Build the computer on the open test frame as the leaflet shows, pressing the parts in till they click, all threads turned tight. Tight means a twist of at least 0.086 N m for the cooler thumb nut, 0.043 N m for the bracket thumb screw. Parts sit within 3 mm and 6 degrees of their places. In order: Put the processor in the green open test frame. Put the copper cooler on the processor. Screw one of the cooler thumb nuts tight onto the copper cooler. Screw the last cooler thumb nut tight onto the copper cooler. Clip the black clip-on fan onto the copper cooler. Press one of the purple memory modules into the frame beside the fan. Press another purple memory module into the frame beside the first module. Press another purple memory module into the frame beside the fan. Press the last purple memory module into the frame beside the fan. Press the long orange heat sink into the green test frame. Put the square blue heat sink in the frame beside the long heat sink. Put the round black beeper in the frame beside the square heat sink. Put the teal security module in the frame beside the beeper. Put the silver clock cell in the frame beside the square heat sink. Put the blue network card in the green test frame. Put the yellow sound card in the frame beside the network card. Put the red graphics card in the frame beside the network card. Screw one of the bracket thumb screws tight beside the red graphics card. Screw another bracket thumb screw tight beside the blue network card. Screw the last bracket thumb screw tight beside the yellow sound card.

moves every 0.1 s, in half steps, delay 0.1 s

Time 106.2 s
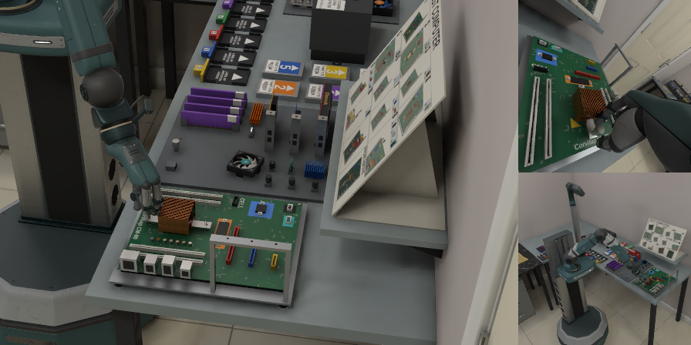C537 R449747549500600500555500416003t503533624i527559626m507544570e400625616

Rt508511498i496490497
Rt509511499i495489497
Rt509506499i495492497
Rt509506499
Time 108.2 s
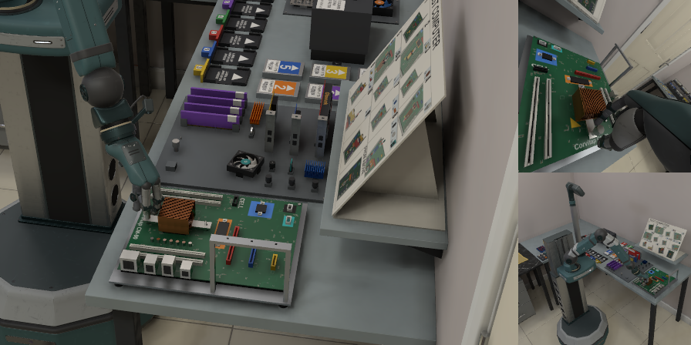C537 R449747549500600500555500416002t503535625i527558626m507544570e400625616

Rt509512498i495489497
Rt510506499i496492497
Ri496492497
hold
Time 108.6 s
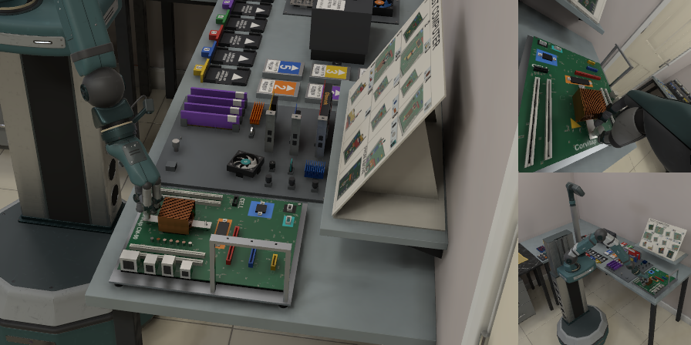C537 R449747549500600500555500416000t506539624i525556626m507544570e400625616

Rt509507498i496492497
Rt510508497i496491496
Ri496491496
Rt510510496i496490496
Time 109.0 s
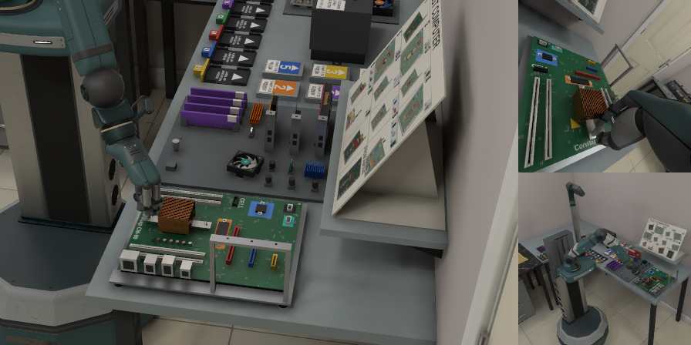C537 R449747548500600500555500416001t510536624i521559626m507544570e400625616

Ri497489496
Rt508511496
Rt504499500i499501500
Rt502496500i499504500
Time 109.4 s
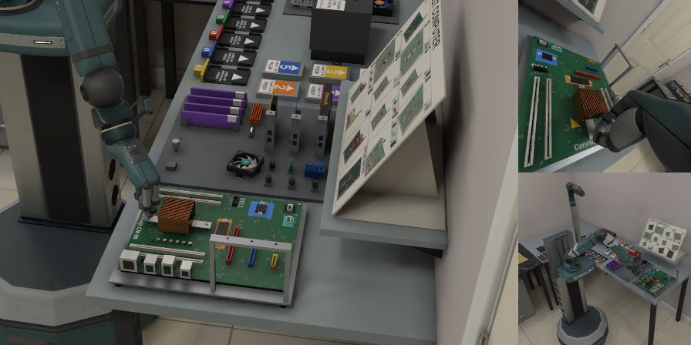C537 R449747548500600500555500416003t515534624i516560626m507544570e400625616

Rt501495500i499504500
Rt497497500i502503500
Rt492500500i508500500
Rt488504500i511496500
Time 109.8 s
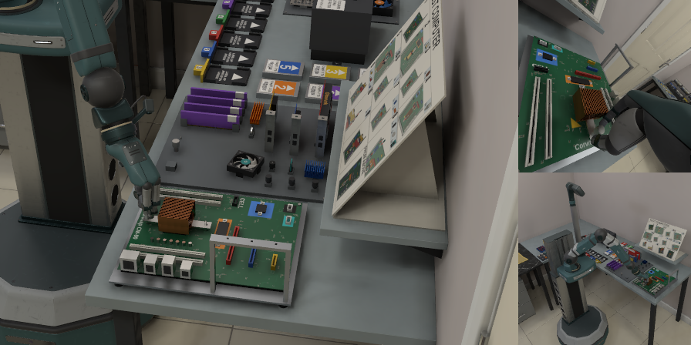C537 R449747549500600500555500416009t514530624i517564626m507544570e400625616

Rt489506500i510494500
Rt495507499i505494499
Rt503509499i499492498
Rt509511498i495490497
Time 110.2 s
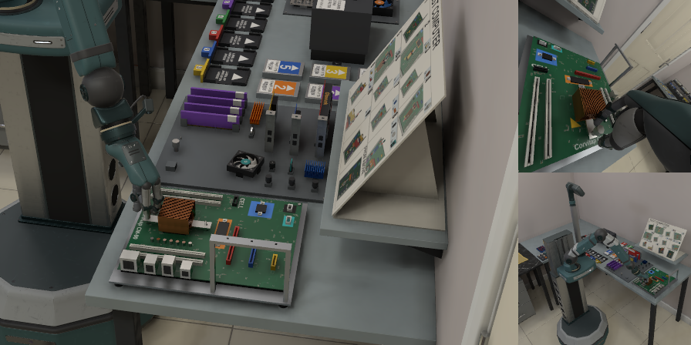C537 R449747549500600500555500416000t503536624i527557625m507544570e400625616

Rt511507500
hold
Rt509506499i496492497
Rt509507498i496492497
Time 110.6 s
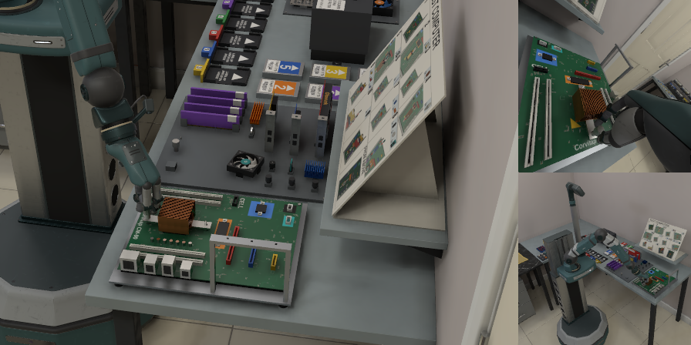C537 R449747549500600500555500416000t507539625i525556626m507544570e400625616

Rt510507497i496491496
Ri495491496
Rt510509496
Rt510510496i496489496
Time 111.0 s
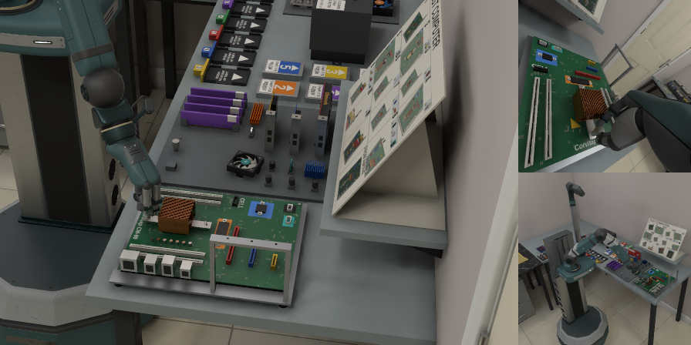C537 R449747549500600500555500416001t510536624i520559626m507544570e400625616

hold
Rt504499500i498500500
Rt503497500i500502500
Rt502495500i499504500
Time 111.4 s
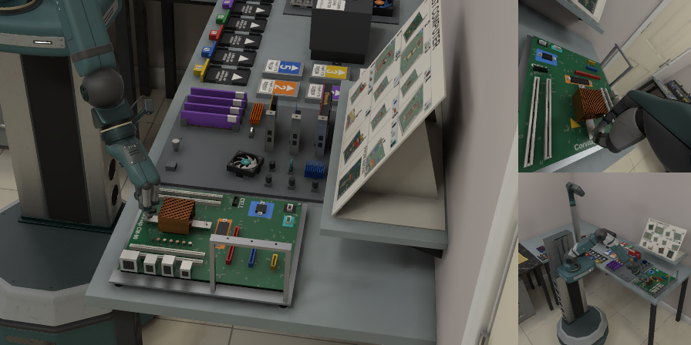C537 R449747548500600500555500416004t515534624i515561626m507544570e400625616

Rt500496500i501503500
Rt494498500i506501500
Rt489502500i510498500
Rt487506500i511495500
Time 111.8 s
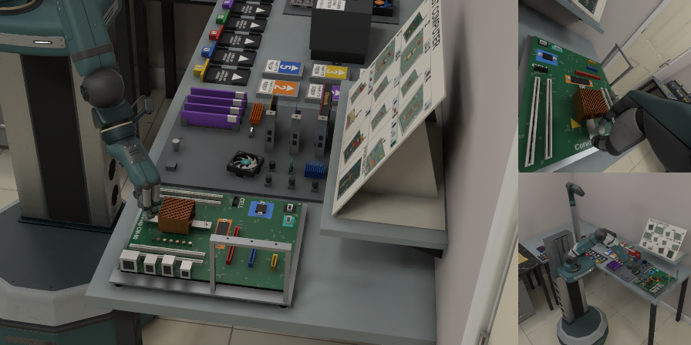C537 R449747549500600500555500416009t510530624i521563626m507544570e400625616

Rt492507500i507494500
Rt500509500i501493499
Rt507511498i496490497
Rt510511498i495489496
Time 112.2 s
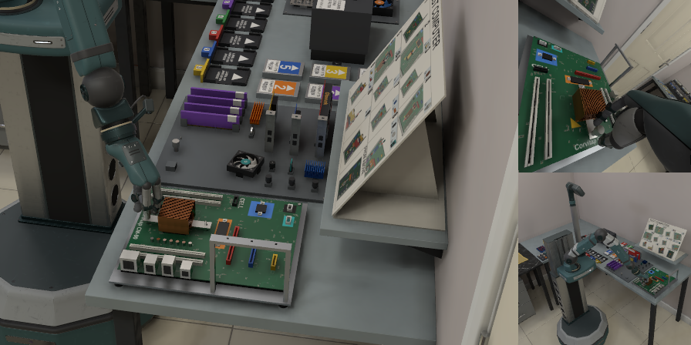C537 R449747549500600500555500416000t504538624i527556626m507544570e400625616

Rt510506499i496492497
Ri496492497
Rt509506498
Rt510507498i496492497
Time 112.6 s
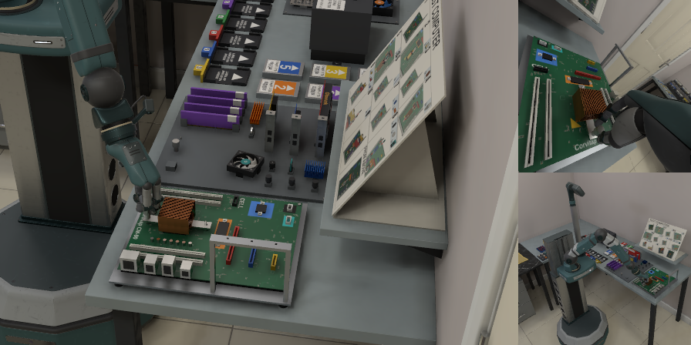C537 R449747549500600500555500416000t507538624i524556626m507544570e400625616

Rt510508497i495491496
Rt510509497
Rt510510496i496490496
Rt509511496
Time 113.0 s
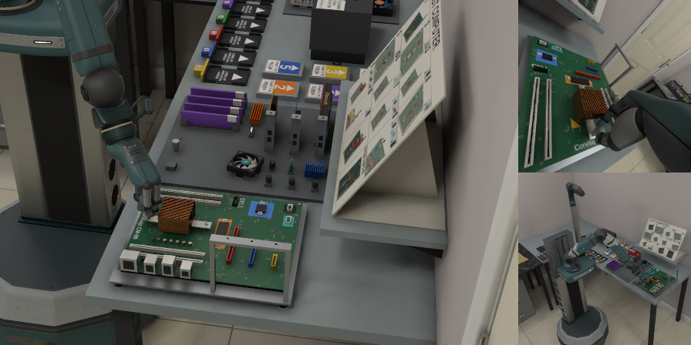C537 R449747548500600500555500416001t510536624i519559626m507544570e400625616

Rt508511496i499488496
Rt503498500i498501500
Rt502495500i499504500
Rt501495500i500504500
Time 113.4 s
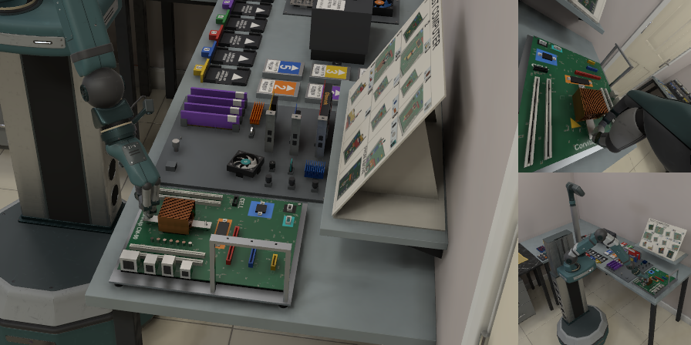C537 R449747548500600500555500416005t515533624i515561626m507544570e400625616

Rt496497500i503503500
Rt490501500i508500500
Rt487505500i511496500
Rt490506500i510494500
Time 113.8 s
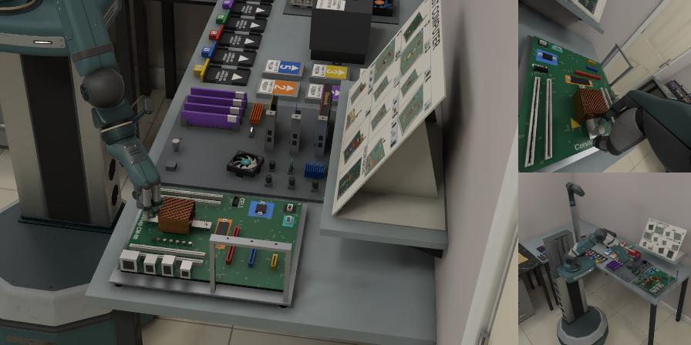C537 R449747549500600500555500416007t507531624i523562626m507544570e400625616

Rt497508499i504494499
Rt505510499i498492498
Rt509511498i495489497
Rt510506500i495491498
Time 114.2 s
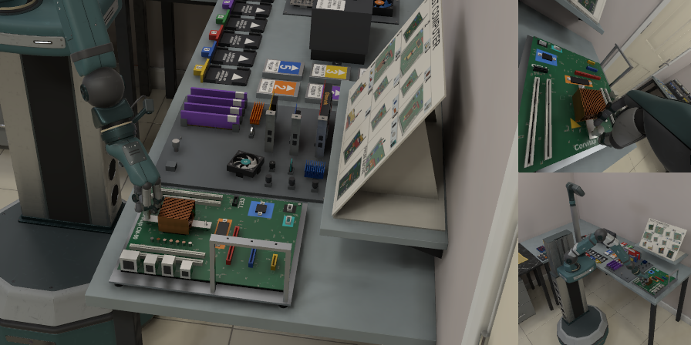C537 R449747549500600500555500416000t505539624i526556625m507544570e400625616

Rt509505499
Rt509506499i496492497
Rt509507498i496492496
Rt510508497i496491496
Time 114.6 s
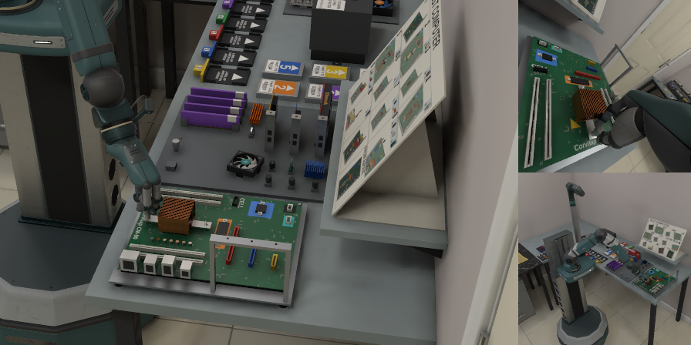C537 R449747548500600500555500416000t508537625i523557626m507544570e400625616

Ri496491496
Rt510509496i496490496
Rt509510496
Rt508511496i498488496
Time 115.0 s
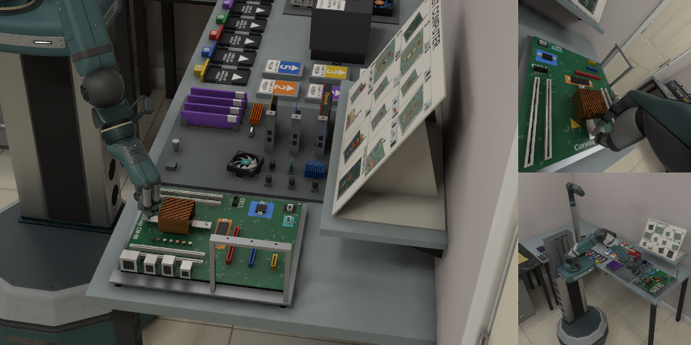C537 R449747549500600500555500416002t512535624i518559626m507544570e400625616

Rt503499500i498500500
Rt502496500i498503500
Rt502495500i500504500
Rt499497500i502503500
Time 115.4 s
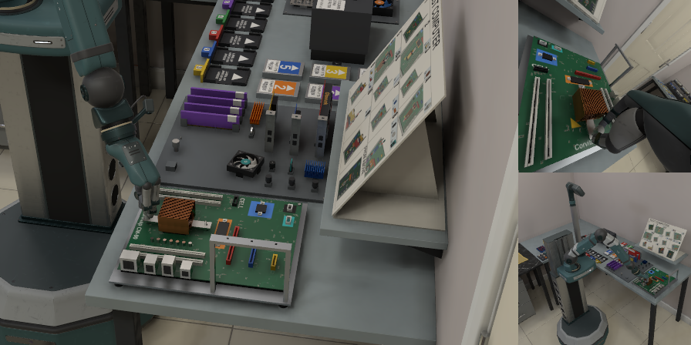C537 R449747549500600500555500416006t516532624i515562626m507544570e400625616

Rt493499500i507501500
Rt488503500i510497500
Rt488506500i511494500
Rt494507499i506494499
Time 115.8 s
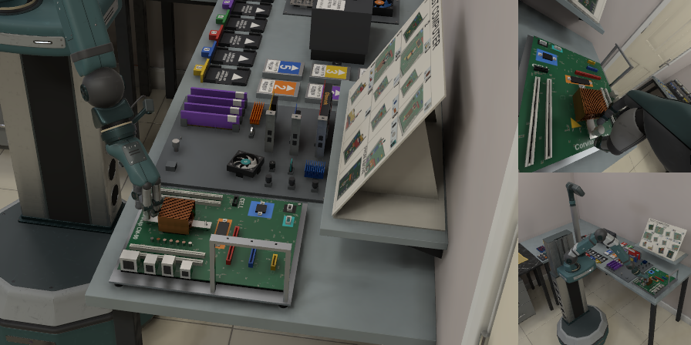C537 R449747549500600500555500416007t507531624i524561626m507544570e400625616

Rt502509499i500493498
Rt507511499i495490497
Rt509511499i495489497
Rt509506500i496492498
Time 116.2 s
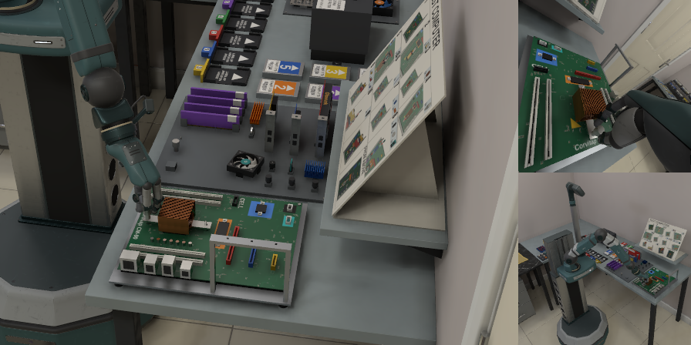C537 R449747549500600500555500416000t505539624i526555625m507544570e400625616

Rt509505499
Rt509506498i495492497
Rt510507497i495492496
Rt510508497i495491496
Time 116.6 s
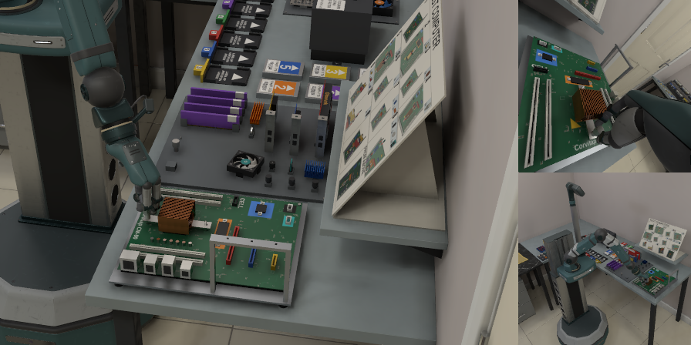C537 R450747549500600500555500416000t508537624i522558626m507544570e400625616

Ri496490496
Rt509510496
Rt508511496i498489496
hold
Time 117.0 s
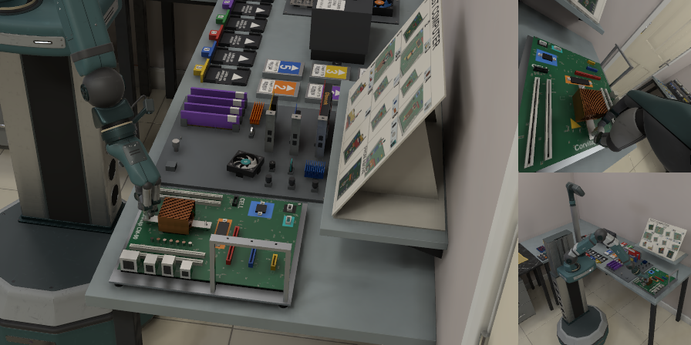C537 R449747548500600500555500416002t513535624i517559626m507544570e400625616

Rt503498500i499502500
Rt502495500i500505500
Rt500495500
Rt495497500i504502500
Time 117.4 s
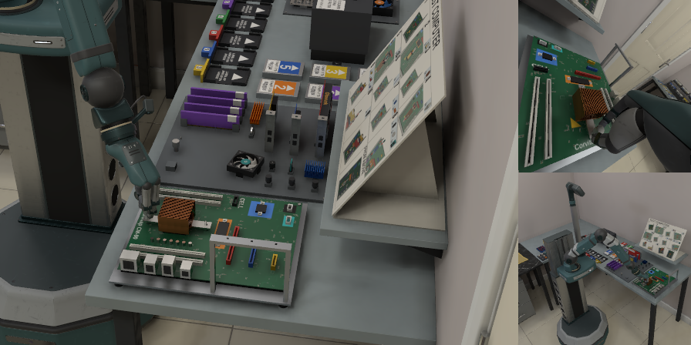C537 R449747549500600500555500416007t516531624i515563626m507544570e400625616

Rt490501500i509498500
Rt488505500i512495500
Rt491507499i508494499
Rt498508499i502494499
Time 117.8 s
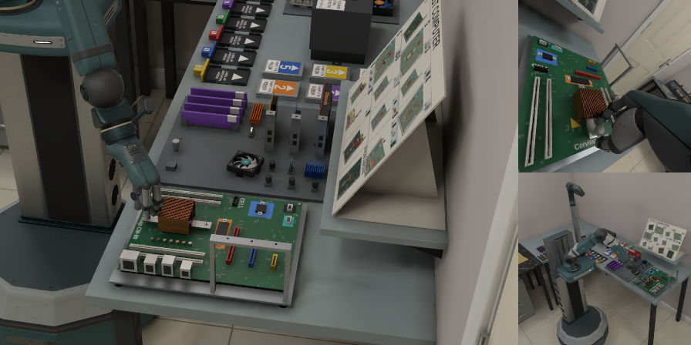C537 R449747549500600500555500416003t503534624i527559626m507544570e400625616

Rt505510499i497491498
Rt509511499i495489497
Rt510506500i496492498
Rt509506499
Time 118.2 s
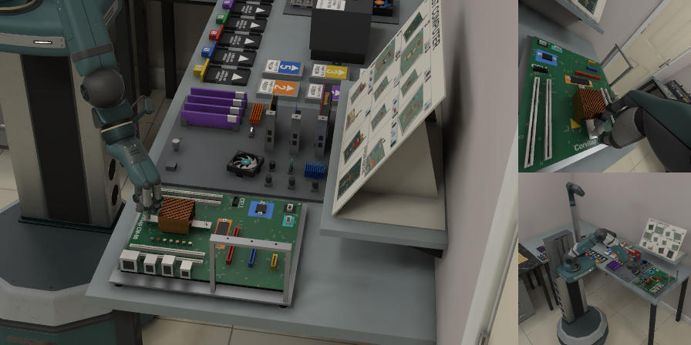C537 R449747549500600500555500416000t506539624i525556626m507544570e400625616

Rt509506499i496492497
Rt510506498i496492496
Rt510507497i495491496
Rt511508497
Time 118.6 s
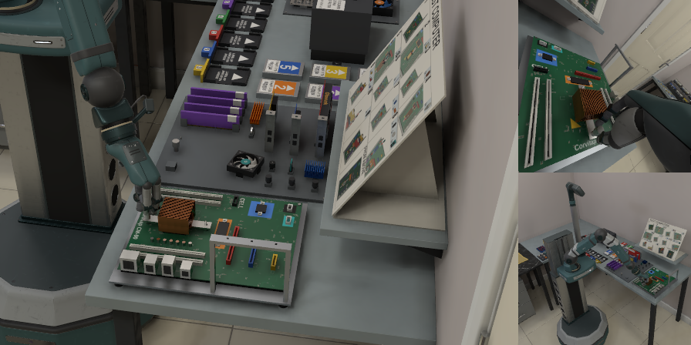C537 R449747549500600500555500416000t508537624i523558626m507544570e400625616

Rt510509496i496490496
R498500501t510510496i497489496
hold
R501500502t504499500i499501500
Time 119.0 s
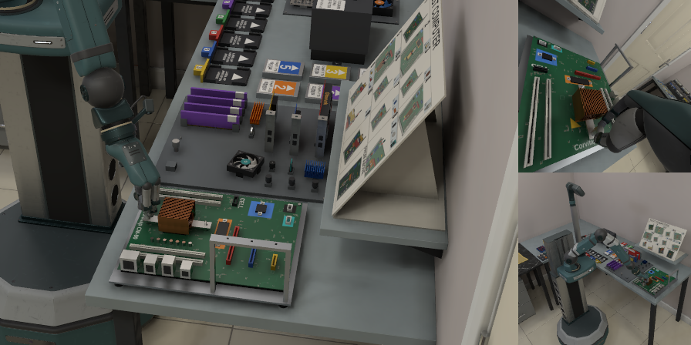C537 R449747548500600500555500416002t513535624i516560626m507544570e400625616

Rt502496500i499504500
Rt502495500i500504500
Rt498496500i503503500
Rt492500500i508500500
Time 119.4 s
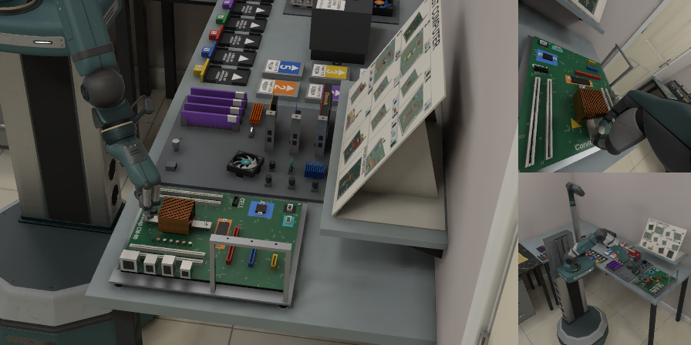C537 R449747549500600500555500416009t516530624i516564626m507544570e400625616

Rt488504500i511496500
R497498499t488506500i510494500
R499500498t495507500i505494500
R502500499t503509499i499492498
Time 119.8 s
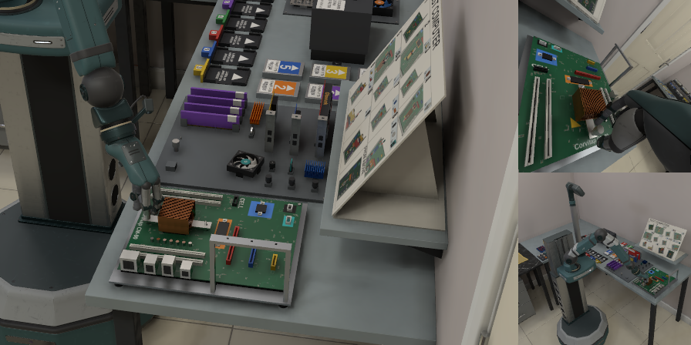C537 R449747549500600500555500416003t503534624i527559626m507544570e400625616

Rt509511499i495489497
Rt510507499i494491497
Rt509506499
R498500501i496492497
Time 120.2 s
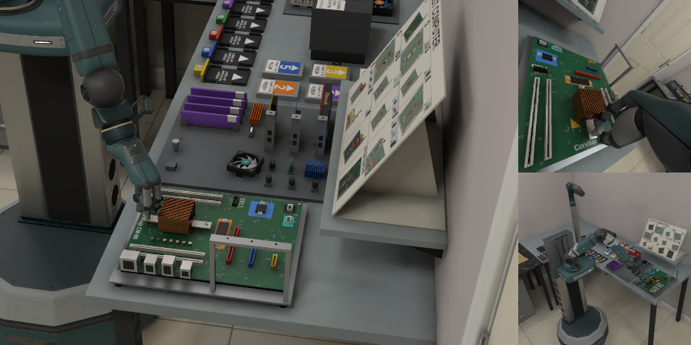C537 R450747549500600500555500416000t506538624i524556626m507544570e400625616

Rt509507498i496492497
Rt510508497i496492496
Rt511508497i496491496
Rt510510497i496490496
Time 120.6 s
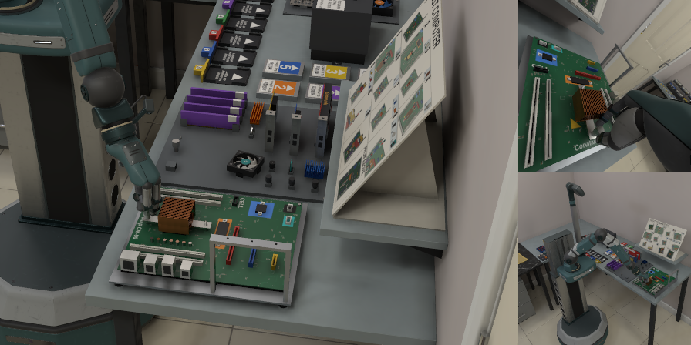C537 R449747548500600500555500416001t510536624i521559626m507544570e400625616

Ri497489496
Rt507511496
Rt502499499i498500499
Rt502497500i499502500
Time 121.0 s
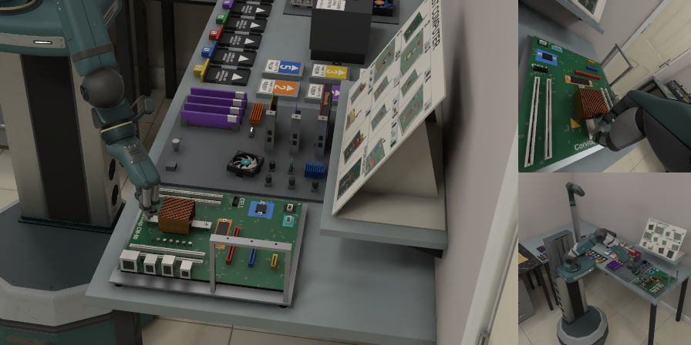C537 R449747549500600500555500416003t515535624i516560626m507544570e400625616

Rt501495500i499504500
Rt499496500i501503500
R500500500t494498500i506501500
Rt489502500i510498500
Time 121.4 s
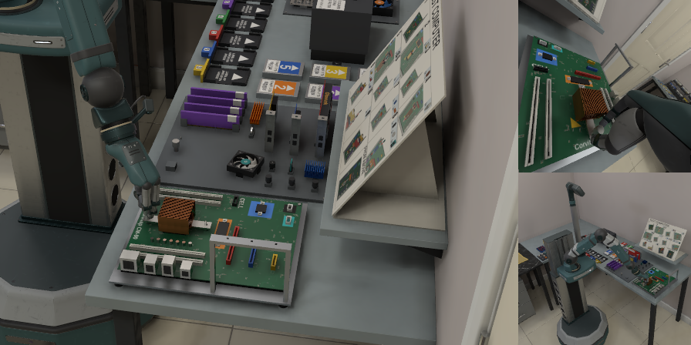C537 R449747549500600500555500416009t515530624i516564626m507544570e400625616

Rt487506500i511495500
Rt492507499i507494499
Rt500509499i501493499
Rt507511499i496491498
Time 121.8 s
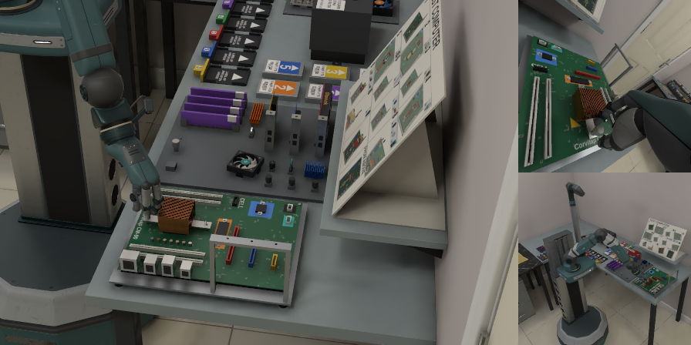C537 R449747548500600500555500416001t503535624i527558625m507544570e400625616

Rt510511499i495489497
Rt510506499i496492497
Ri496492497
hold
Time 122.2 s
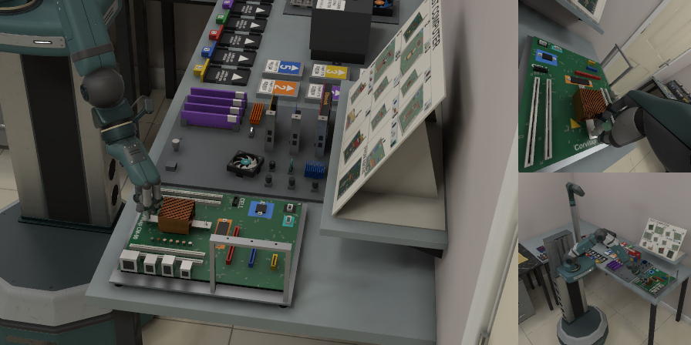C537 R449747548500600500555500416000t507539624i525557626m507544570e400625616

Rt509507497i495491496
R498500501t510508497
Ri496490496
Rt510510496i497489496
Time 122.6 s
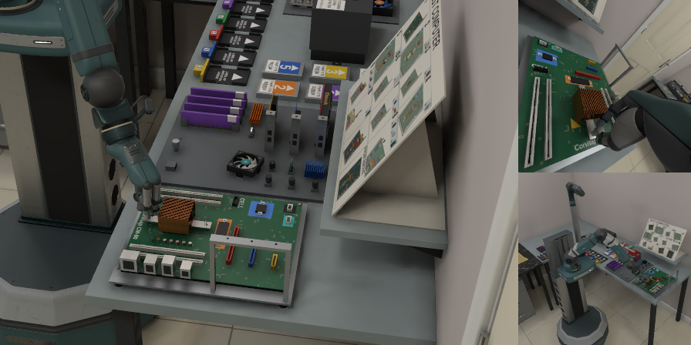C537 R449747548500600500555500416000t510536624i520559626m507544570e400625616

hold
hold
Rt503498500i498501500
Rt503495500i499504500
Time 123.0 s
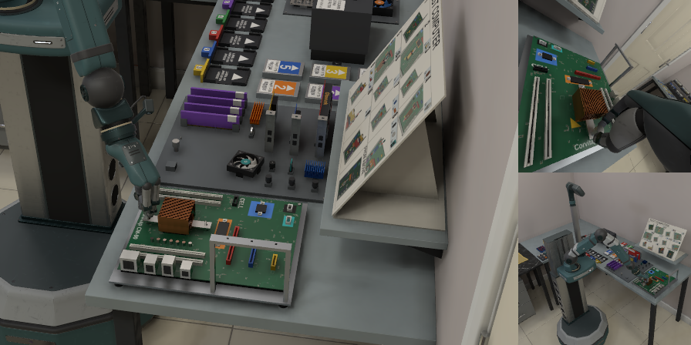C537 R449747548500600500555500416003t514534624i516560626m507544570e400625616

Rt502495500i499504500
R500500500t497497500i503503500
Rt491501500i509500500
Rt487505500i511496500
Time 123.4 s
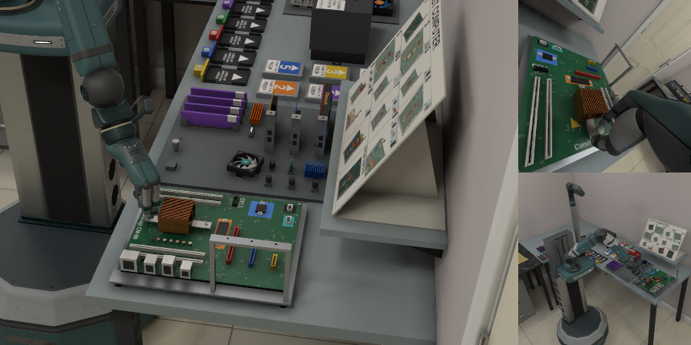C537 R449747549500600500555500416010t514530624i517564626m507544570e400625616

Rt489506500i510494500
Rt497507499i504494499
Rt505510499i498492498
Rt509512499i494489497
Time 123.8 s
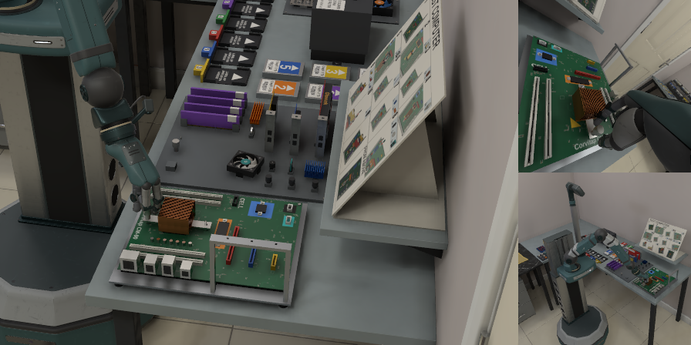C537 R449747549500600500555500416000t503537624i528557625m507544570e400625616

Rt510507500i495491498
Ri496492497
Rt509506498
Rt509506497i496492496
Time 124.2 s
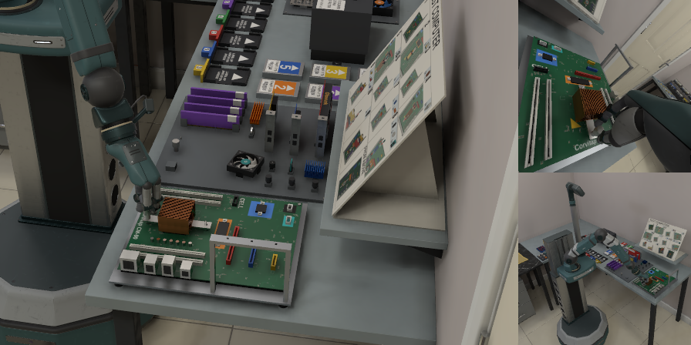C537 R449747549500600500555500416000t507539625i524556626m507544570e400625616

Rt510507497i495491496
Rt510508497
Rt510509497i496490496
Rt510510496
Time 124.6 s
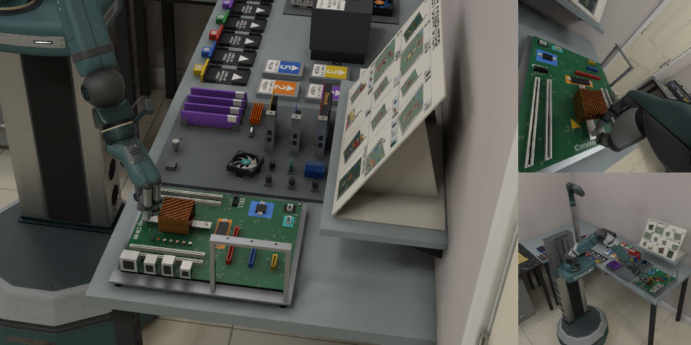C537 R450747549500600500555500416001t509536624i520558626m507544570e401625616

hold
Rt506499500i498501500
Rt505496500i498504500
Rt504495500i498505500
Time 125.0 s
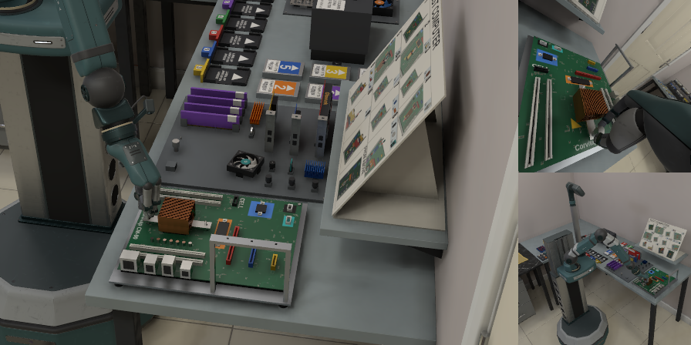C537 R449747549500600500555500416005t515533624i516562626m507544570e401625616

Rt499496500i501503499
Rt493499500i506500500
Rt489503500i511497500
Rt488506500i511494500
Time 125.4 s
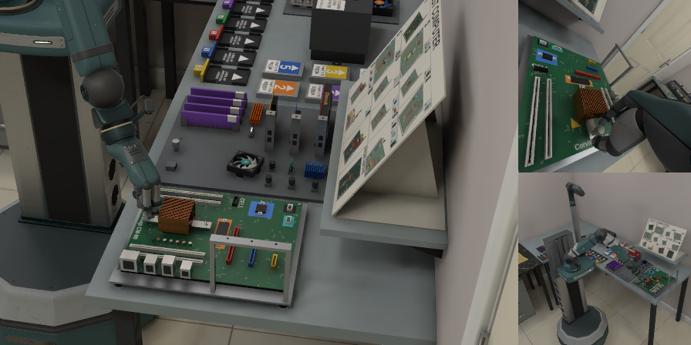C537 R449747549500600500555500416008t509530624i522563626m507544570e400625616

Rt493507500i506494500
Rt501509500i500493499
Rt508511499i496490498
Rt510511498i495489496
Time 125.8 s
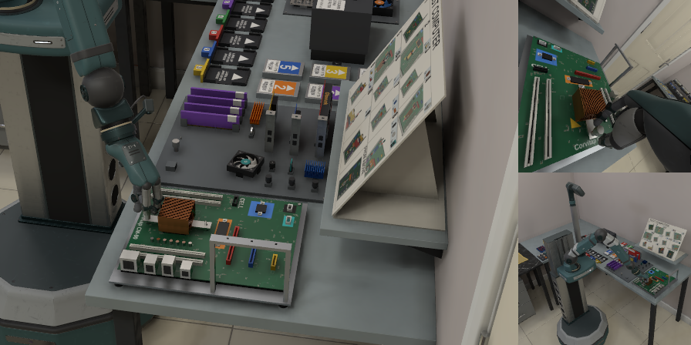C537 R449747548500600500555500416000t504538624i527556626m507544570e400625616

Rt509506499i495492497
Rt509505499
Ri496492497
Rt511506498i496492497
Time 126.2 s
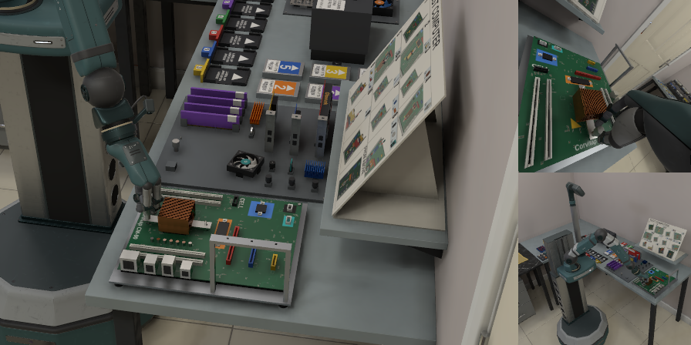C537 R450747549500600500555500416000t506539624i523556626m507544570e401625616

Rt512507497i496492496
Rt512508497i496491496
Rt512509497i496491496
Rt512510497
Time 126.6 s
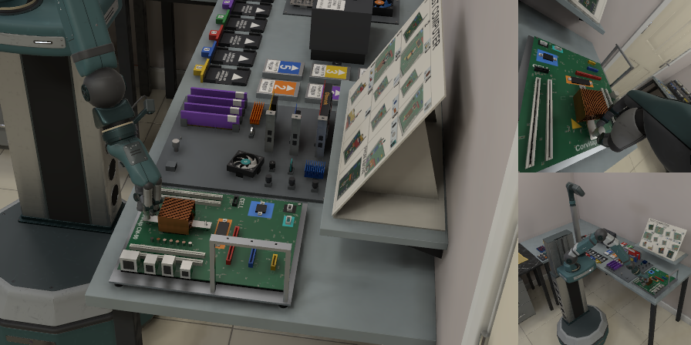C537 R450747549500600500555500417000t507537623i520558626m507544570e401625616

R495498497
Rt508507498i500492498
Rt506499499i499500499
R501498502t506494500i499505500
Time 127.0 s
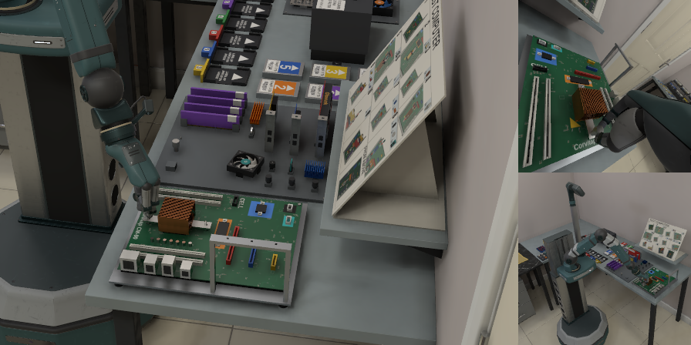C537 R449747548500600500555500416001t511535624i516559626m507544570e400625616

hold
Rt502496500
hold
Rt499499500i501501500
Rt500501500i500499500
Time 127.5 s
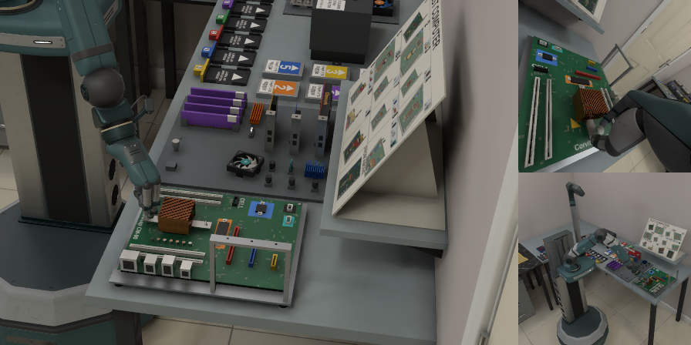C537 R449747549500600500555500416009t516530624i515564626m507544570e400625616

Rt500500501i499500500m500500502
Rt499500501i499500500m499500502
Rm499500502
Rt500505500i501494500m499499503
Rt500505500m500499503
Rt500505500i501493500
R498500501i500499499
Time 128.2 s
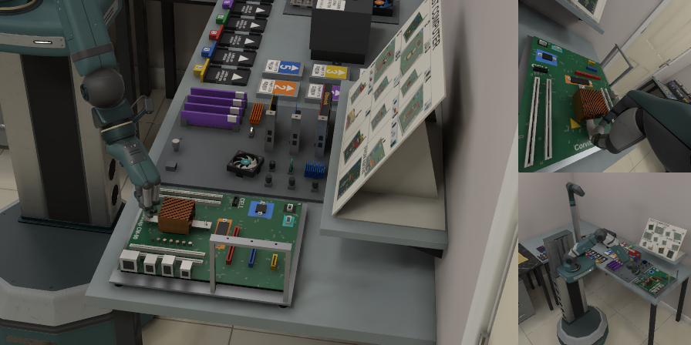C537 R449747548500600500555500416005t516532624i516561626m506543574e400625616

Rt500504499i501494498m500500499
Rt500507497i501490496m500500497
Rt501510497i502487496
Rm500500497
Rm500500497
Rt500509497m500500497
Rm500500497
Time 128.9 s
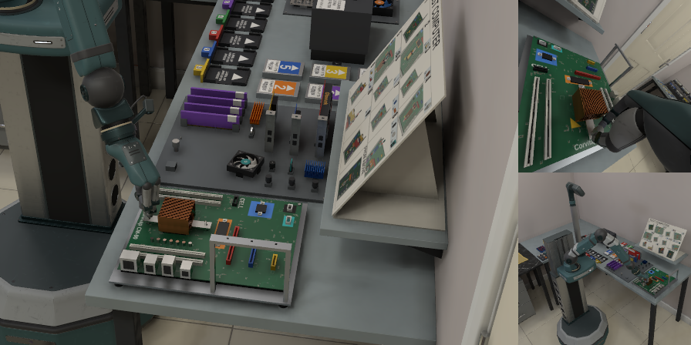C537 R449747548500600500555500416002t516534624i516560626m506544570e400625616

hold
Rm500500497
hold
Rm500500497
R501500502
Rm500501497
hold
